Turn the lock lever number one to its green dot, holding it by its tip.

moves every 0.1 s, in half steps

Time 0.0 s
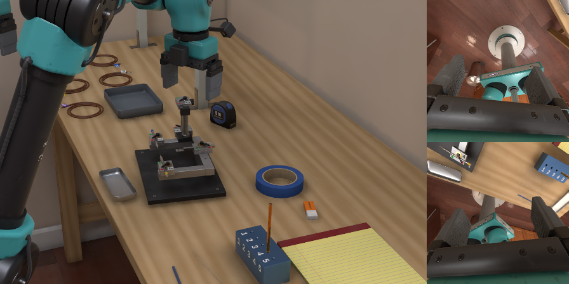C527 R487639577500600500582500443094 L376631618500600500583500444094

R500500500500500500495
R493504506502500499500
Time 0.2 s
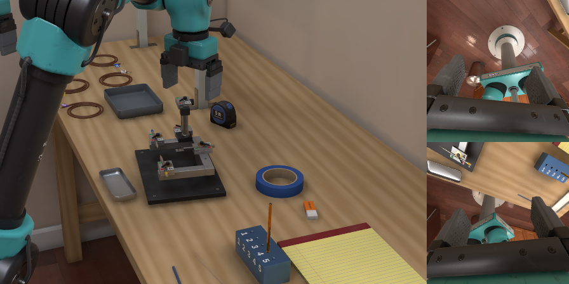C527 R487639577500600500582500443089 L376631618500600500583500444094

R486510516505500496481 L500500500
R473522537509498493500
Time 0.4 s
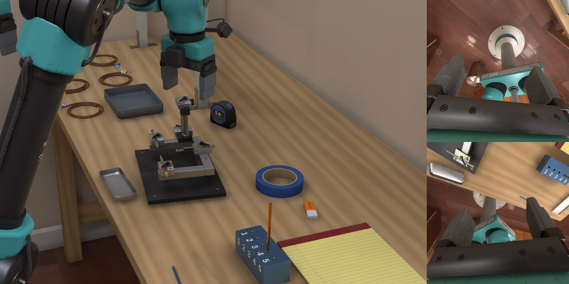C527 R485640579502600502583500444076 L376631618500600500583500444094

R456534558514498490478
R447542571518498489500
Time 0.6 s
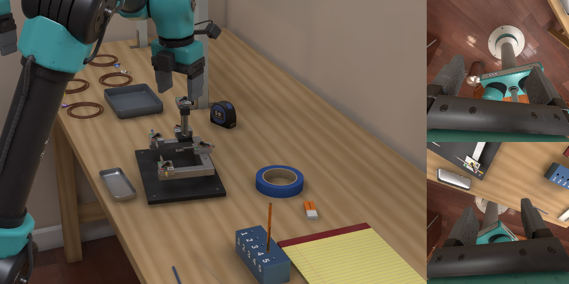C527 R479645586506599508583499444061 L376631618500600500583500444094

R443546578521498488476
R444550582521498488500
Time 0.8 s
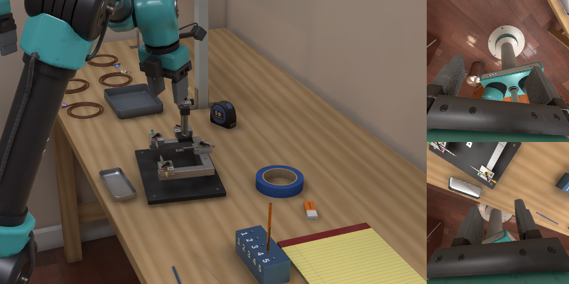C527 R473650595511598516583500445045 L376631618500600500583500444094

R446554582521498488476
R451556583523500485500
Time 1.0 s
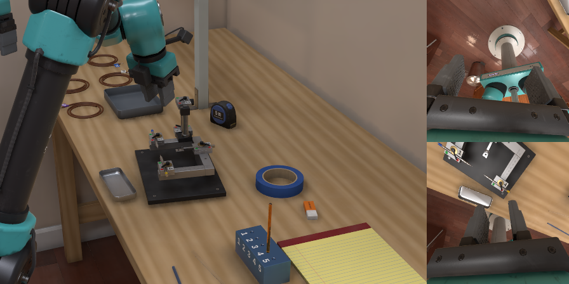C527 R468656604515596523584500445028 L376631618500600500583500444094

R453556584523498485481
R459560582523498485500
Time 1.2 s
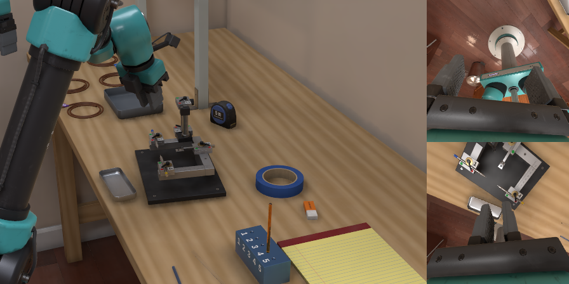C527 R462662613521593531584499446014 L376631618500600500583500444094

R466562578521498488500
R476564575521498488500
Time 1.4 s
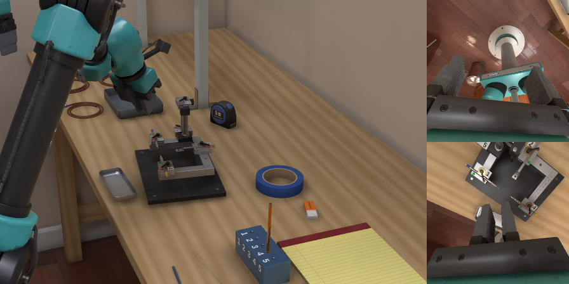C527 R459669622525589538584499446014 L376631618500600500583500444094

R487566570520498488500
R495560557518498491500
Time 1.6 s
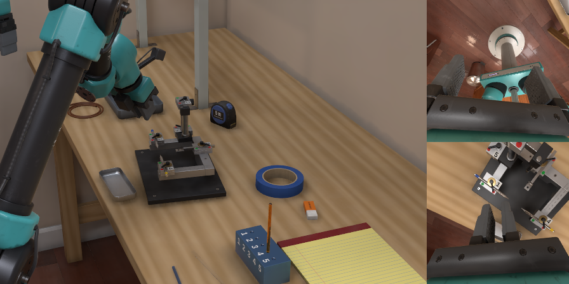C527 R458674627527586542585499447014 L376631618500600500583500444094

R503548541515498494500
R507530523509498495500
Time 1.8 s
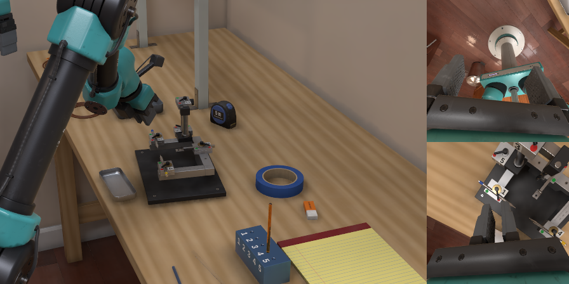C527 R458681632529583547585500447014 L376631618500600500583500444094

R506518513
R504506505504500499500
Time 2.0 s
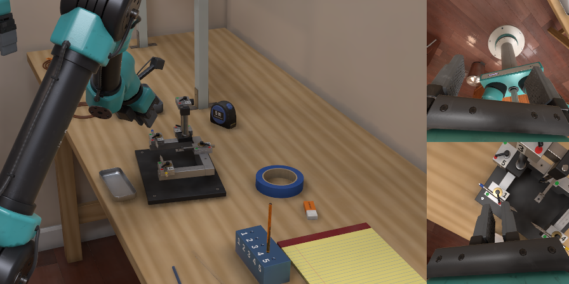C527 R458682633530582548585500448014 L376631618500600500583500444094

hold
hold
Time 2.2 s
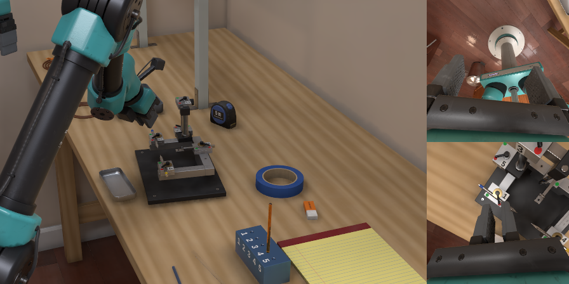C527 R458682633530582549585500448014 L376631618500600500583500444094

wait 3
R502500501
hold
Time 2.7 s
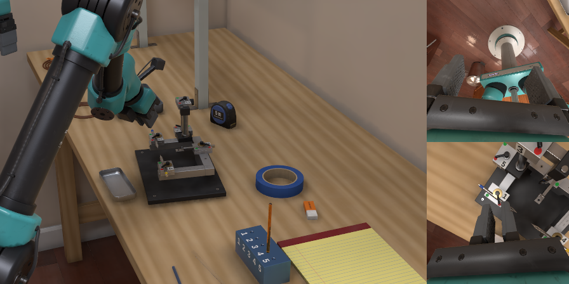C527 R459682633530582549585500448014 L376631618500600500583500444094

hold
hold
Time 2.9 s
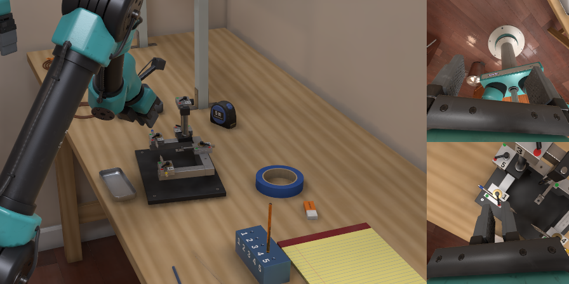C527 R459682634530582549585500448014 L376631618500600500583500444094

R503516510
R507534519
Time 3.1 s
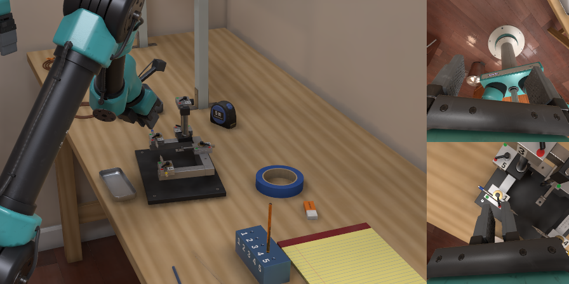C527 R459685635530582549585500448014 L376631618500600500583500444094

R513546525
R516546527500498500500
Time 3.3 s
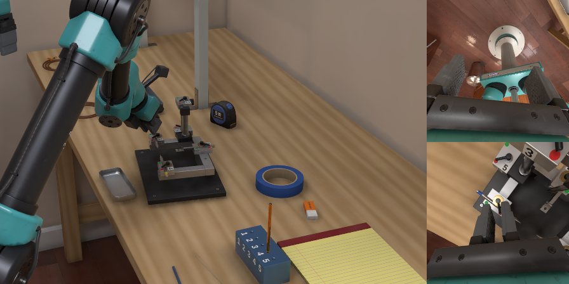C527 R461690638530582549585500448014 L376631618500600500583500444094

R512534521
R507516510500500500500
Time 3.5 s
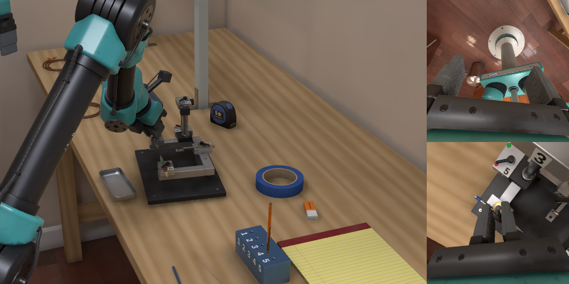C527 R462693640530582549586500448014 L376631618500600500583500444094

hold
R500502500
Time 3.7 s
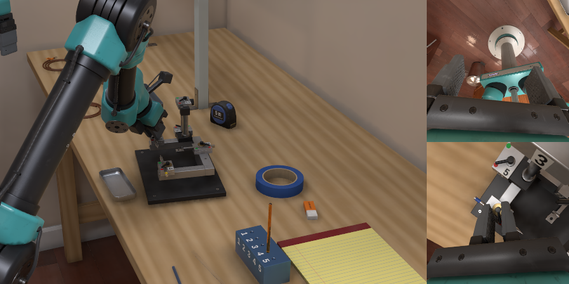C527 R462693640530582549586500448014 L376631618500600500583500444094

R500500500500500500486
hold
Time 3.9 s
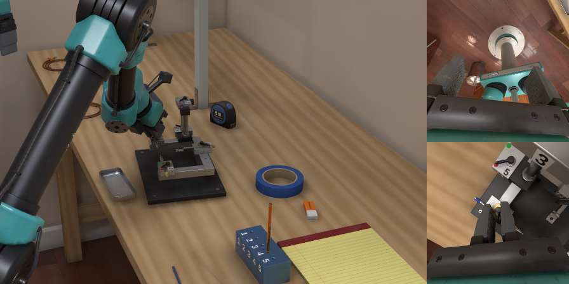C527 R462693640530582549586500448008 L376631618500600500583500444094

hold
hold
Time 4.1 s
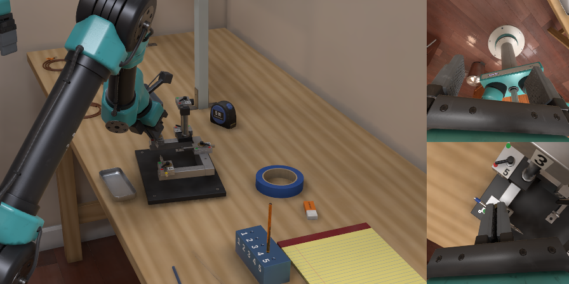C527 R462693640530582549585500448004 L376631618500600500583500444094

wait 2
R500500500500504500500
R498500501500512500500
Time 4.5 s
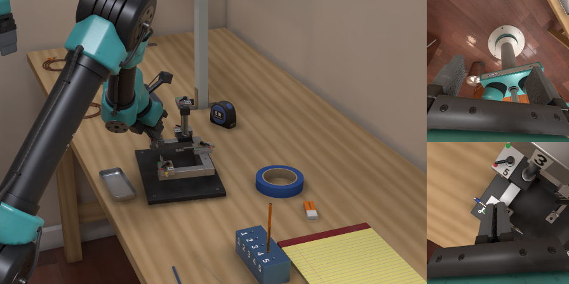C527 R462693640530582549585500448004 L376631618500600500583500444094

R498500501500522500500
R498500501500532500500
